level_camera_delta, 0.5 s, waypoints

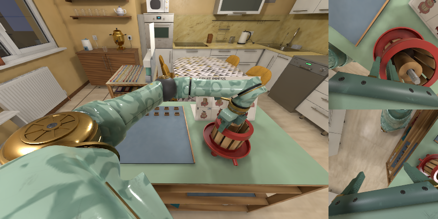R 413 185 -91, 0 100 0, -65 0 76, 110. L 273 395 334, -7 100 3, 88 5 47, 18. Base. Head 50 40. Camera 563, 0 64 77, 100 0 0

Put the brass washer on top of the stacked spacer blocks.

R500500500 L500499500500500501519 B500500500
